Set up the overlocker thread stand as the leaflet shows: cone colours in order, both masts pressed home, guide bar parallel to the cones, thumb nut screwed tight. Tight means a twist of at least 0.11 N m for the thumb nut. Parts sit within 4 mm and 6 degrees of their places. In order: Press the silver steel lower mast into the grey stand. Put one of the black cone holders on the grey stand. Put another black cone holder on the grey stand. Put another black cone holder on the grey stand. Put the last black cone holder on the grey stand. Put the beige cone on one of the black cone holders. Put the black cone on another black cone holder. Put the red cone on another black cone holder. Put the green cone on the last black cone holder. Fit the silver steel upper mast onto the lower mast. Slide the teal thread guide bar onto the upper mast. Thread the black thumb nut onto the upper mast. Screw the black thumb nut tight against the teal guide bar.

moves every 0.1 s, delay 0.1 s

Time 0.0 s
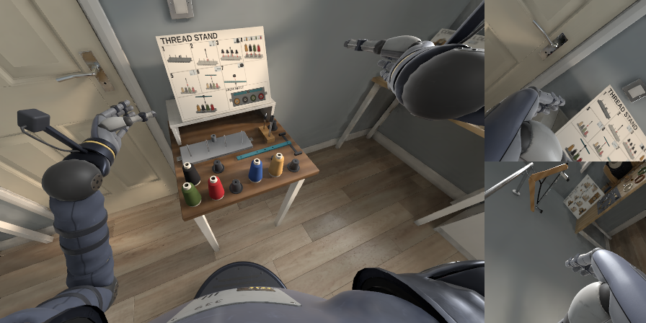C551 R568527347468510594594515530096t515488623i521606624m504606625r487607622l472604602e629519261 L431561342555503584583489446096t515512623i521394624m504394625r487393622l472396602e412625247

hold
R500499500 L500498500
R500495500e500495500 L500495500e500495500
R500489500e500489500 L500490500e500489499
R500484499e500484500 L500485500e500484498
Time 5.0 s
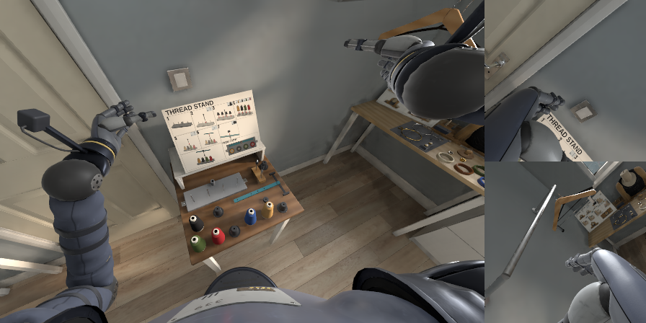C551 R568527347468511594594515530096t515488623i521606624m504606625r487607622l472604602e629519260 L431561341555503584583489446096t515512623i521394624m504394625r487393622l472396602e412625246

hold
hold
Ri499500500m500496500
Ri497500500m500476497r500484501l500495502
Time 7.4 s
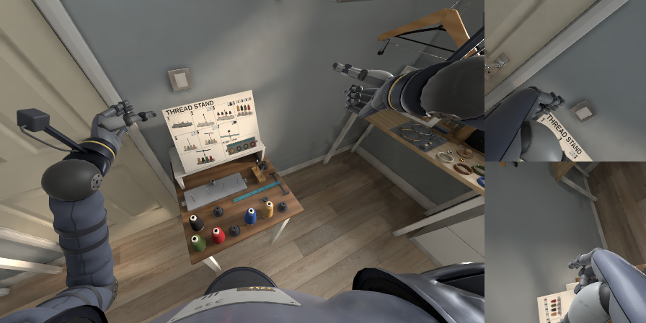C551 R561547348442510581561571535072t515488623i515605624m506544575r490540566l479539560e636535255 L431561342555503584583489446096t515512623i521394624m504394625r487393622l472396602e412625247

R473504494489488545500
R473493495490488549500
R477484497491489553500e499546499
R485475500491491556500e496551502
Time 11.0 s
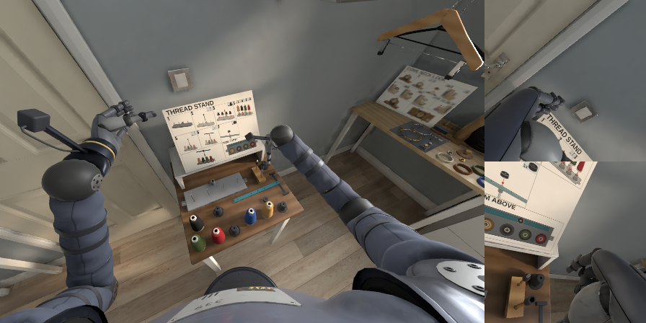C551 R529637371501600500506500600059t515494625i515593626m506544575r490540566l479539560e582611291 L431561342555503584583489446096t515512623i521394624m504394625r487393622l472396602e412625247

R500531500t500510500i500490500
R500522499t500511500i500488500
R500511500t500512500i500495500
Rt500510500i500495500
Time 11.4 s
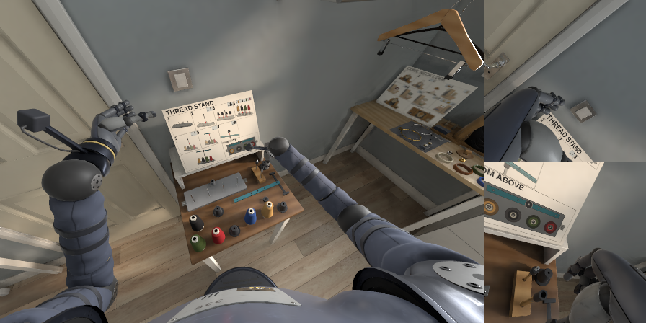C551 R529649371501600500506500600038t515508625i515579626m506544575r490540566l479539560e581615287 L431561342555503584583489446096t515512623i521394624m504394625r487393622l472396602e412625247

R500500500t500502500i500494500m500500499l500500499
Rt501513499i502481497m500500497r500500498l500501498
R499501500t500503500i500496500m500499500r500500501l500501500
R495505500501500500500t500504500i500496500m500500501r500500501l500500501
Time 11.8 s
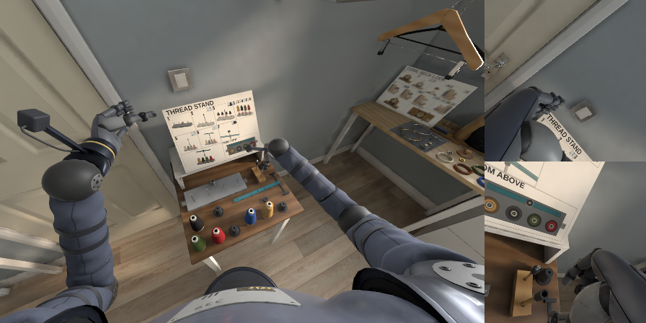C551 R529649371501600500507500600021t516519624i516567624m506544573r490540565l478539559e581615287 L431561342555503584583489446096t515512623i521394624m504394625r487393622l472396602e412625247

R490511500t499503500i499499501r500500501
R491515500
R494517501t500505500i500496500
R497517501t500505500i500495500
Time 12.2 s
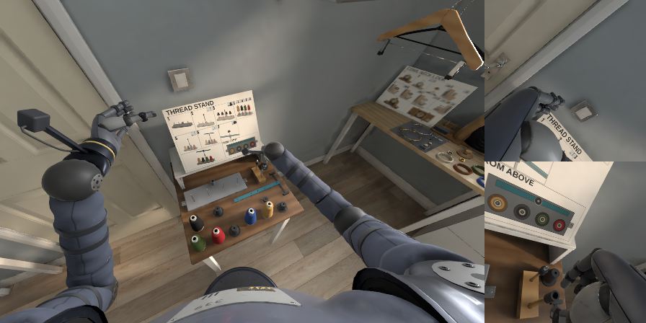C551 R526654372501600501506499600017t515523624i516566625m506544574r490540566l478539560e578616287 L431561342555503584583489446096t515512623i521394624m504394625r487393622l472396602e412625247

R499515500t500505500
R500509499500500501500t500505500i500495500
Rt500505500i500495500
R501500500t500505500i501495500
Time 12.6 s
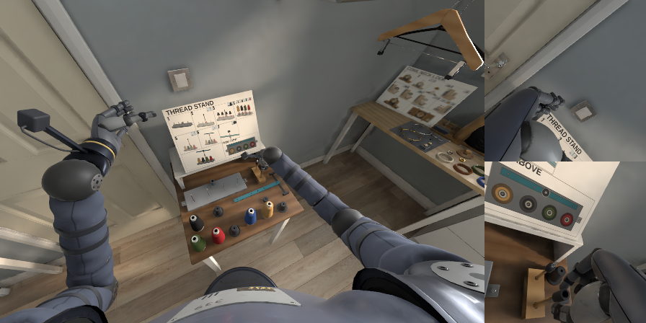C551 R525659372500600501506499600008t515529624i516560626m506544574r490540566l478539560e577617285 L431561342555503584583489446096t515512623i521394624m504394625r487393622l472396602e412625247

Rt500505500i501495500
Rt500505499i501495499r500500499l501500499
Rt500508497i501491496m500500497r500500497l501500497
Rt501511496i502488495
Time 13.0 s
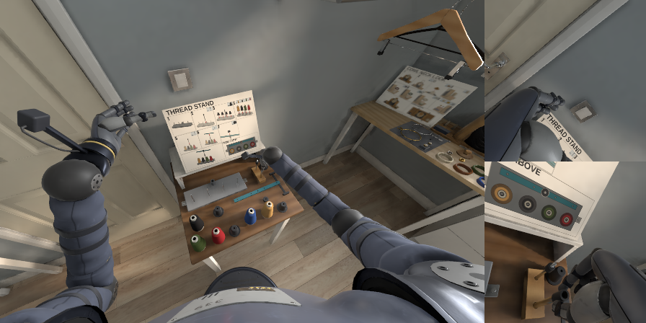C551 R526659372500600501506499600005t515531625i516558626m506544574r490540566l479539559e577618285 L431561342555503584583489446096t515512623i521394624m504394625r487393622l472396602e412625247

Rm500500497r500500497l501500497
Rt502513497m500500497r500500497l501500497
Rm500500497r500500497
Rm500500497r500500497l500500498
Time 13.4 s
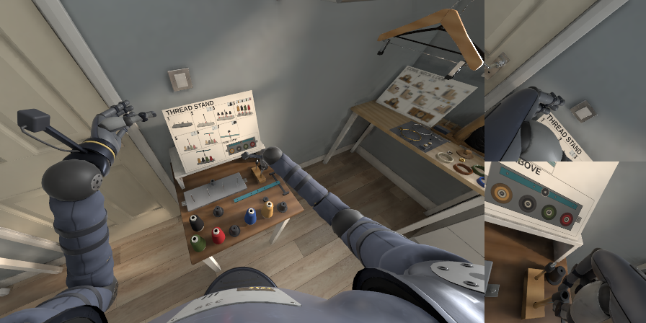C551 R526659372500600501506499600004t515532624i517557625m506544570r490540562l479539556e577618285 L431561342555503584583489446096t515512623i521394624m504394625r487393622l472396602e412625246

Rm500500497r500500497l500500498
hold
Rm500500497r500501498l500501498
R500497500
R500487500t503512496m500500497r500501498
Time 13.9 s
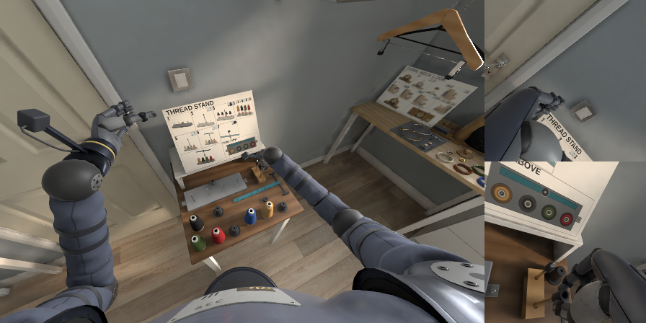C551 R526659372500600501506499600004t515532625i517557625m506544566r490540558l479539553e577617285 L431561342555503584583489446096t515512623i521394624m504394625r487393622l472396602e412625246

R499475500e505494507
R498464500500497500500m500501498r499501499l500501499e507490510
R495457499500494500500e506488512
R484455497500491500500
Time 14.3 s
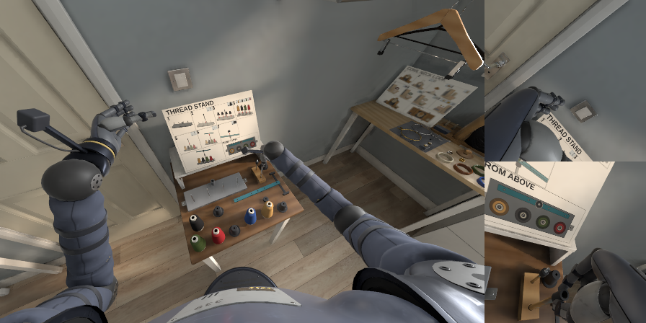C551 R525650372500600501505499600004t516532624i517557625m506544564r490541557l479540552e579615288 L431561342555503584583489446096t515512623i521394624m504394625r487393622l472396602e412625247

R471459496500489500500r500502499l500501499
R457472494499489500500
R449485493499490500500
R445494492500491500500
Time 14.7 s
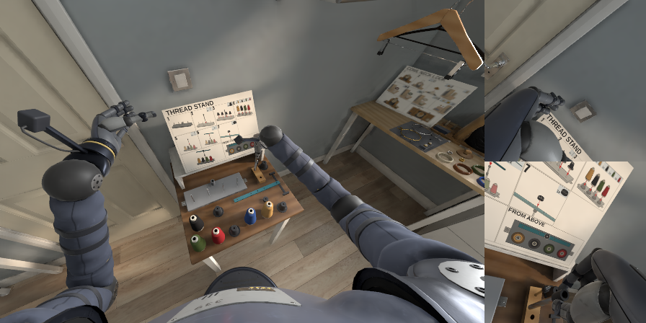C551 R514634370499600501490499600004t516532624i517557625m506545563r490543556l478542551e574611294 L431561342555503584583489446096t515512623i521394624m504394625r487393622l472396602e412625247

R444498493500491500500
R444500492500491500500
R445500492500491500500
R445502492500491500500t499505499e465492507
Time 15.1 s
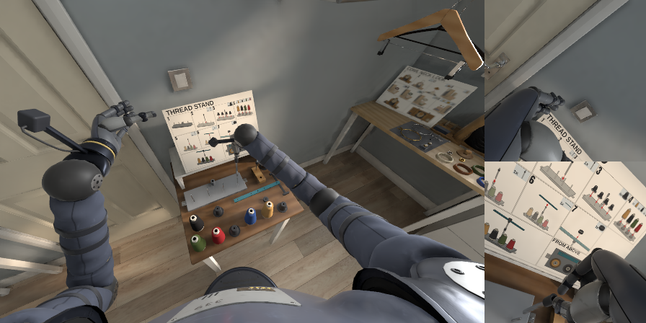C551 R490632367500600500477500597000t517539622i518550623m506545563r490543556l478542551e559610298 L431561342555503584583489446096t515512623i521394624m504394625r487393622l472396602e412625246

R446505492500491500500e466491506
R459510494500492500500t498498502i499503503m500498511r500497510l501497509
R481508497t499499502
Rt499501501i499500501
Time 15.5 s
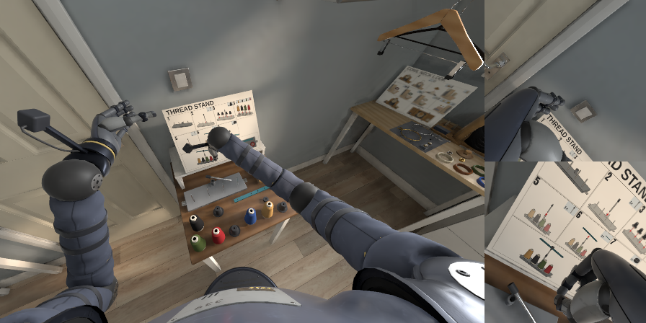C551 R469635363501600500465500594000t516539623i517551624m506544565r490542558l478541552e545607301 L431561342555503584583489446096t515512623i521394624m504394625r487393622l472396602e412625247

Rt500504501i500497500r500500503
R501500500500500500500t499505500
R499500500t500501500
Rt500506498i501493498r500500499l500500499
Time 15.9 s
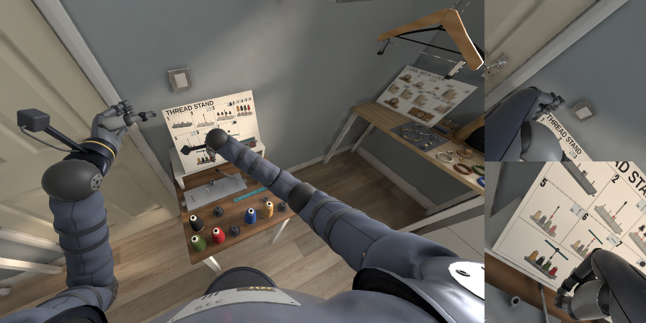C551 R468635363500600500464500593000t515540625i516552626m506543574r490540566l479539559e544607300 L431561342555503584583489446096t515512623i521394624m504394625r487393622l472396602e412625247

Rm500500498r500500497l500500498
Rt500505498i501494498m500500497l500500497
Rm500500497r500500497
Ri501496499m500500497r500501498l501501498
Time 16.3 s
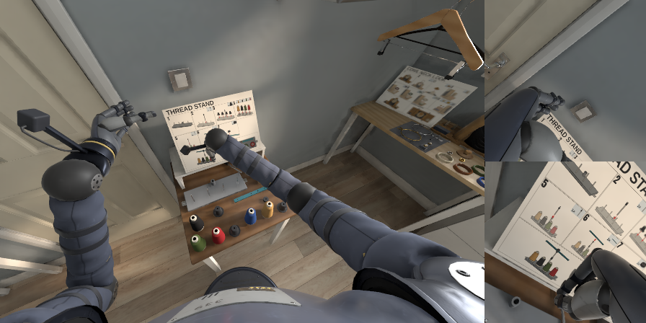C551 R468635363501600500464500593000t515540625i517551625m506543572r490540564l479539558e544607300 L431561342555503584583489446096t515512623i521394624m504394625r487393622l472396602e412625247

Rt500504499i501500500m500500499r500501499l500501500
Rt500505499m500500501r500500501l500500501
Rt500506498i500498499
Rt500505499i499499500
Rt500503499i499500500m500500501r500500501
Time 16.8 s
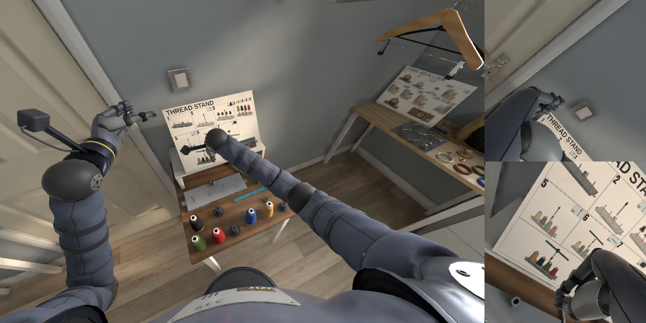C551 R468635363501600500464500593000t515539625i517550625m506543571r490540563l478539557e544607300 L431561342555503584583489446096t515512623i521394624m504394625r487393622l472396602e412625247

Ri500501500m500500502r500500501l501500501
Rt501506498i501497499m500500501
Rt501507498m500500499r500500499l501500500
Rt500502499i499505501r500500499l500500499
Rt500485503i498521504m500501500
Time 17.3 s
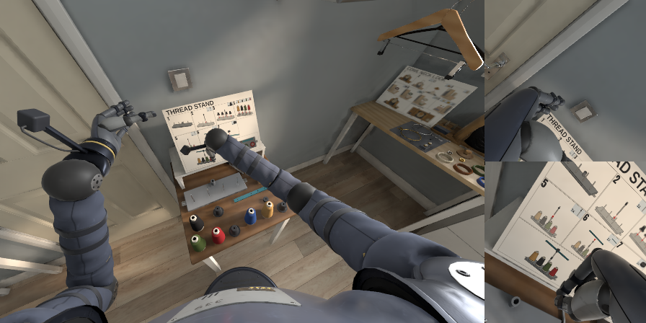C551 R468635363501600500464500593000t515539625i517550625m506543572r490540564l479539558e544607300 L431561342555503584583489446096t515512623i521394624m504394625r487393622l472396602e412625247

Rt499466502i498542502m500500502r500500501l500500501
Rt501459500i499545499m500500503r500500502
Rt502467498i500538495l500500502
Rt501477496r500500502
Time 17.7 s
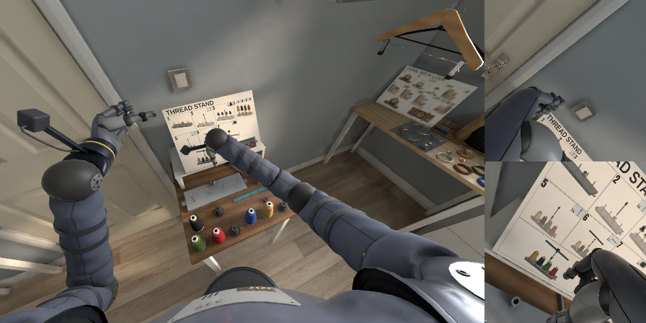C551 R468635363501600500464500593047t515505627i515589628m506543574r490540565l479539558e544607300 L431561342555503584583489446096t515512623i521394624m504394625r487393622l472396602e412625247

Rt500487497l500500501
hold
Rt500499500i500499500
R503500500500503501500t500509501i500490501
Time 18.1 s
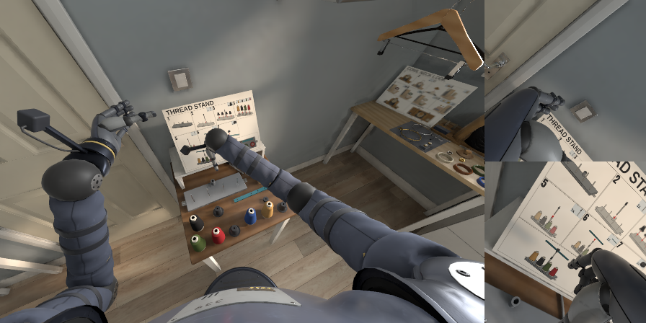C551 R468635363501600500464500593071t515488623i515605624m506543574r490540566l479539559e544607300 L431561342555503584583489446096t515512623i521394624m504394625r487393622l472396602e412625247

R508501502500507502500t500512501i500488501
R513503503501511503500t500514501i500489500
R517504504501515504500i500489490
R518504504501517504500i500487484
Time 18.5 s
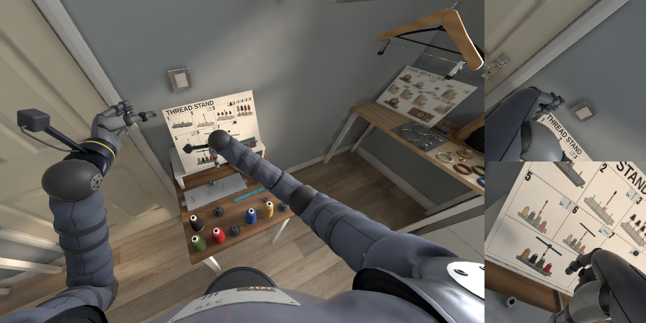C551 R472636364497600501475498597050t515502627i516591625m506543574r490540566l479539559e546608299 L431561342555503584583489446096t515512623i521394624m504394625r487393622l472396602e412625247

R519504506501518504500t500501497i501489484
R519504506501518504500t500505493i501490491
R519504506502517505500t500510486i501490497
R518504507502517505500t500511484i501490499
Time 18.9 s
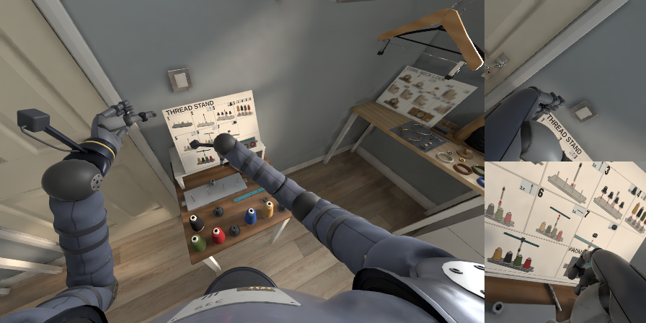C551 R479638367491600504502496600037t516507621i516575608m506543574r490540566l479539559e548612296 L431561342555503584583489446096t515512623i521394624m504394625r487393622l472396602e412625247

R518504507501518504500t501510488i501495500
R517504508501518504500t501509494i500496500
R516504508501517504500t501510498i500498500
R516504509501517504500t500501499e500501499
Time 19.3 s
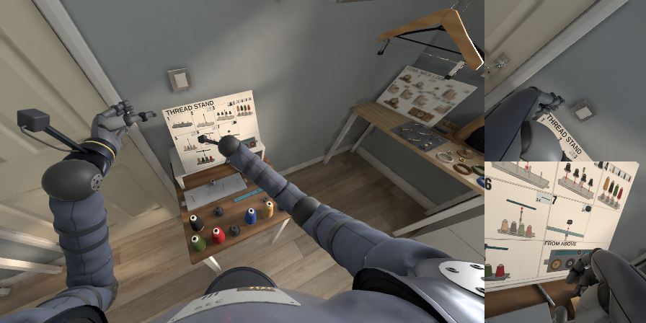C551 R487639370486599509528495596020t516521607i517567608m506543574r490540566l479539559e548614293 L431561342555503584583489446096t515512623i521394624m504394625r487393622l472396602e412625247

R517504509501518504500t500501499i501496498m500500498r500500498l500500498
R517504510501518505500t500502500i500499500m500501500r499500500l501500500
R515504511501517505500t501503500m500500501l500500501
R515504511501517504500t501504500m500500501r500500501l500500501
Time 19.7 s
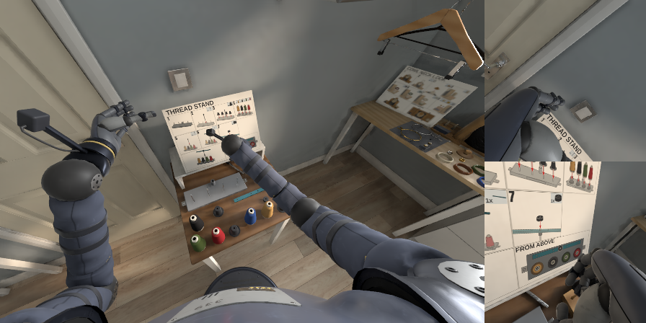C551 R493641375482597514552497586015t517525606i518565607m506544573r490540565l479539559e547615292 L431561342555503584583489446096t515512623i521394624m504394625r487393622l472396602e412625247

R515503511502518504500t500501500i500499500
R513503509501516504500t500503499i501496498m500500498r500500498l500500498
R510503507501512503500t500501500i500499500m500501500r500501500l501500500e500495505
R506501505501507501500i500501500m500500501r500500501e503495506
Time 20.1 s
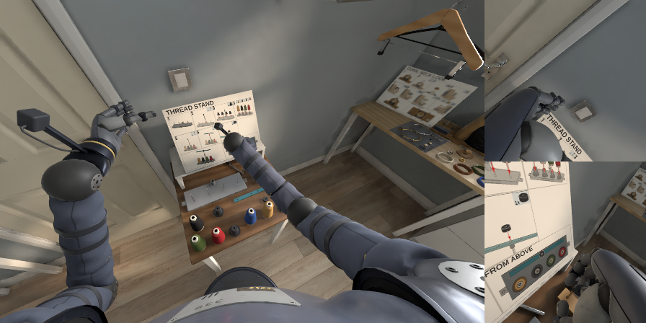C551 R499643379480596520571500571011t517528606i518563607m506543573r490540565l478539559e545614292 L431561342555503584583489446096t515512623i521394624m504394625r487393622l472396602e412625247

Rt500500501r500500501l500500501
hold
hold
R500501500
R500504500e500504500 L500504500e500504500
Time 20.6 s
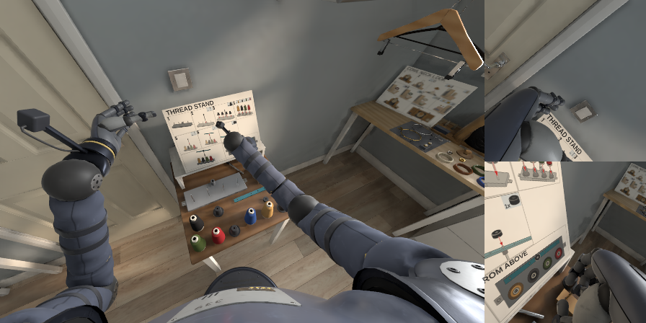C551 R500643380480596522573500568011t517528607i518565607m506543575r490540566l478539560e546613294 L431561342555503584583489446096t515512623i521394624m504394625r487393622l472396602e412625247

R500510500e500511500 L500510500e500511500
R500517500e500518500 L500517500e500518501
R500523500e500522499 L500523500e501522499
R500528500e500524498 L500527500e502524494
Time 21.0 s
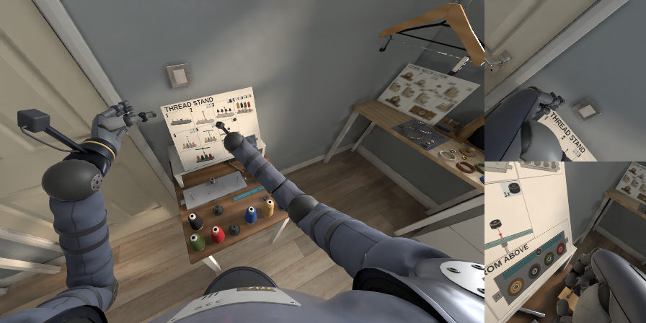C551 R500643380480596522573500568011t517528607i518565607m506543575r490540566l478539560e545612294 L431561342555503584583489446096t515512623i521394624m504394625r487393622l472396602e412624246

R500526500e500522498 L500526500e502523494
R500521500e500521500 L500521500e500521499
R500520500e500521500 L500521500e500521500
R500521500e500521500 L500521500e500521500
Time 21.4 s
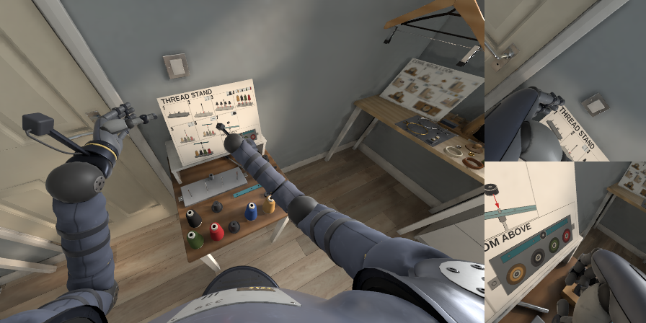C551 R500645380480596522573500568011t517528607i518565607m506543575r490540566l478539560e545612294 L431563342555503584583489446096t515512623i521394624m504394625r487393622l472396602e413625245

R500521500e500521500 L500521500e500521500
R500519500e500521500 L501519499e499521501
R500520500e500521500 L501520499e500521501
R500521500e500521500 L500521500e500521500
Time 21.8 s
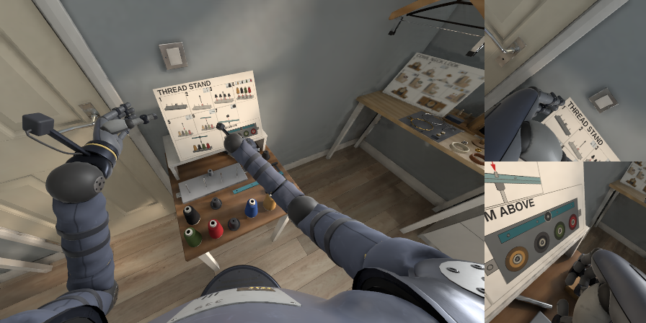C551 R500645380480596522573500568011t517528607i518565607m506543575r490540566l478539560e545612294 L431563341555503584583489446096t515512623i521394624m504394625r487393622l472396602e413625245

R500520500e501521500 L500521501e500521501
R500519499e501521500 L500519500e499520502
R500515500e500520501 L500515500e498518506
R500509500e500514501 L500509500e498512506
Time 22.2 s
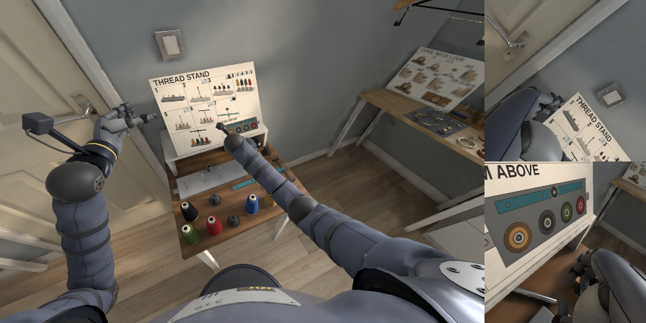C551 R500644380480596522573500568011t517528607i518565607m506543575r490540566l478539560e545612294 L431562342555503584583489446096t515512623i521394624m504394625r487393622l472396602e413625245

L500503500
hold
hold
hold
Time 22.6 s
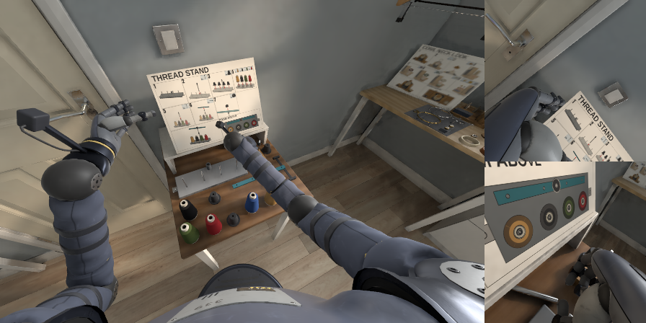C551 R500643380480596522573500568011t517528607i518565607m506543575r490540566l478539560e545613294 L431561342555503584583489446096t515512623i521394624m504394625r487393622l472396602e412625247

hold
R496507504e500496505
R492514508500501501500e498491510
R490516510500502501500e495488512
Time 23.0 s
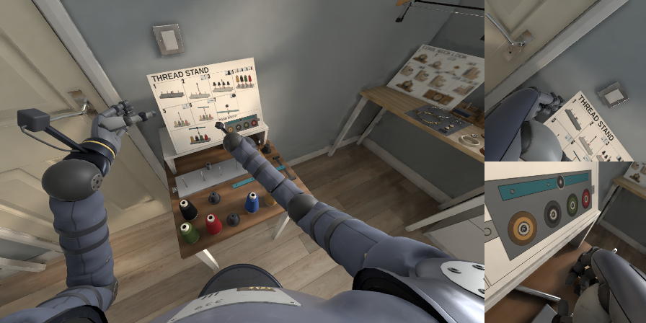C551 R499645381480596522573500568011t517528607i518565607m506543575r490540566l478539560e545612295 L431561342555503584583489446096t515512623i521394624m504394625r487393622l472396602e412625247

R490516510e493488511
R491515509500501500500e493488511
R492514507e494488510
R494511506e495490508
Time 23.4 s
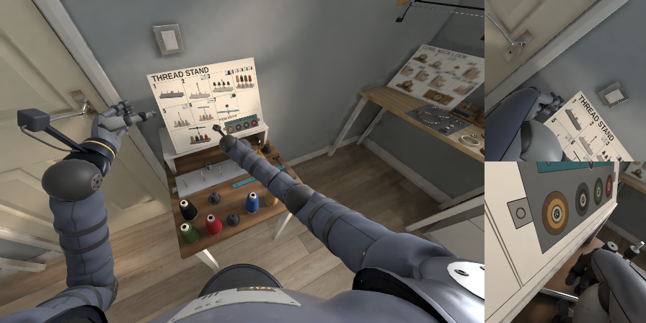C551 R495651385480596522575500566011t517528607i518565607m506543575r490540566l478539560e543607299 L431561342555503584583489446096t515512623i521394624m504394625r487393622l472396602e412625247

R496508506e495492506
R497507505e495493505
R496505504e495493504
R497505503e496494504
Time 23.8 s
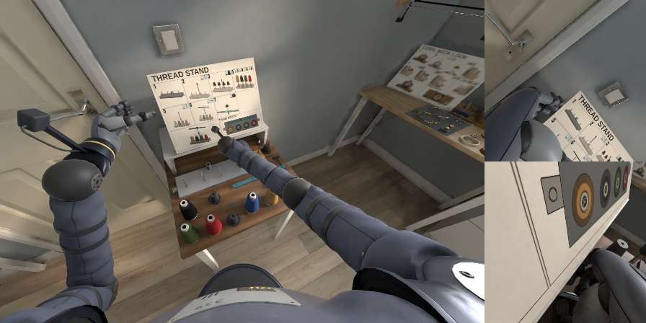C551 R493655388480596522575500566011t517528607i518565607m506543575r490540566l478539560e540604302 L431561342555503584583489446096t515512623i521394624m504394625r487393622l472396602e412625247

R497505502e497495504
R498504502e497496503
R498504501e497496503
R499503501
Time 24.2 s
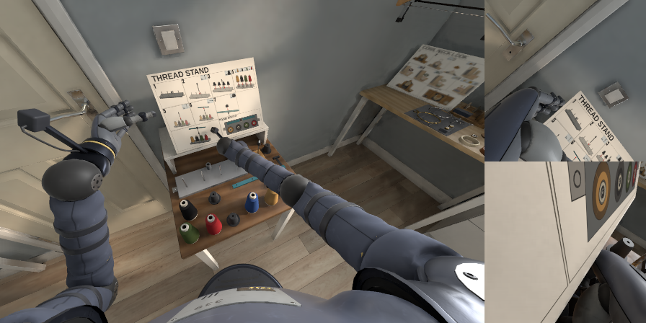C551 R492657389480596522575500566011t517528607i518565607m506543575r490540566l478539560e539601304 L431561342555503584583489446096t515512623i521394624m504394625r487393622l472396602e412625247

hold
hold
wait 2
Rt500504500i500496500
Rt500505500
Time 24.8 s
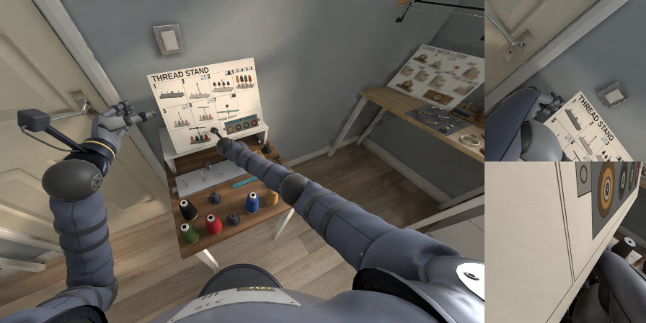C551 R492658389480596522575500566011t517528606i518565607m506543575r490540566l478539560e539600304 L431561342555503584583489446096t515512623i521394624m504394625r487393622l472396602e412625247

Ri500496500
Rt500503500i500495500
hold
Rt500502500i501495500
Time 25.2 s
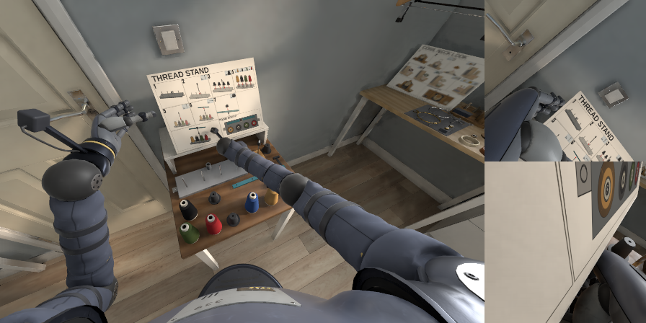C551 R492658389480596522575500566004t517533606i518560608m506543575r490540566l478539560e539600304 L431561342555503584583489446096t515512623i521394624m504394625r487393622l472396602e412625247

Rt500502500i501495500
Rt500503500i501495500
Rt500501499i500497499m500500499
Rt501509495i501491494m500500497r500500498l501500498
Rt502516490i503485489r500500497 L500500500
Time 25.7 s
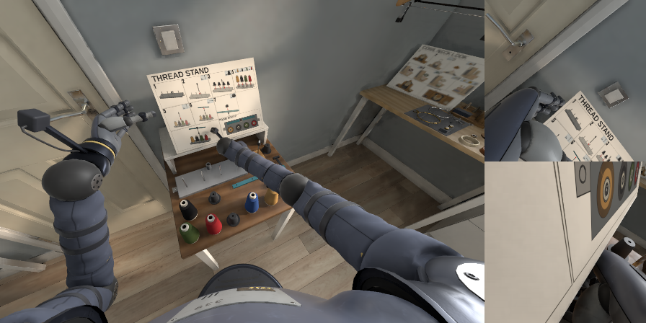C551 R492658389480596522575500566000t518534606i519556608m506543574r490540566l478539560e539600304 L431561342555503584583489446096t515512623i521394624m504394625r487393622l472396602e412625247

Rm500500497r500500497l501501497
Rt501513494i502488494m500500497r500500497
Rt501508497i501493497m500500497r500500497l501500498
Rm500500497r500500497l500500498
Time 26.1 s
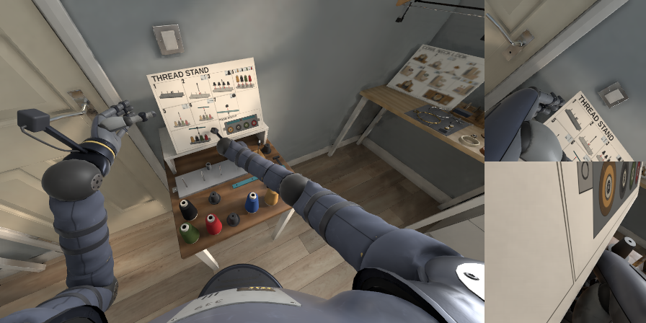C551 R492658389480596522575500566000t518536605i519554607m506543570r490540563l479540557e539600304 L431561342555503584583489446096t515512623i521394624m504394625r487393622l472396602e412625247

Ri501492496m500500497r500500497l500500498
R500500500m500500497l500500498
Rm500500497r500501497l500501498
R501498499
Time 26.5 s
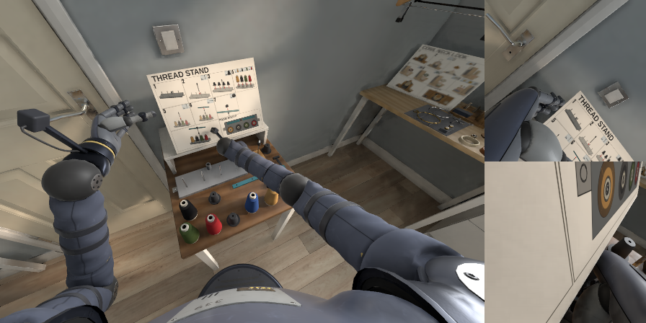C551 R492658389480596522575500566000t518535606i519554608m507543567r490540559l479540554e539600304 L431561342555503584583489446096t515512623i521394624m504394625r487393622l472396602e412625247

R502495498i501492495m500501498l500501498e507499503
R503494497e510498504
R504493496m500501498r500501499l500501499e510500503
R505493495e511501502
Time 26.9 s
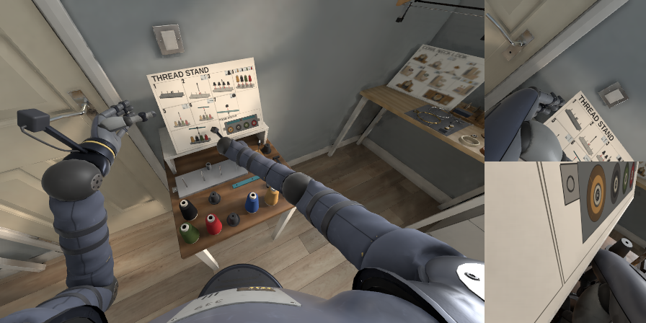C551 R492656388480596522575500566000t518535606i520554608m507544564r490541557l478541552e541600305 L431561342555503584583489446096t515512623i521394624m504394625r487393622l472396602e412625247

R505493495
R506492494r499501499
R506491492
R508490491
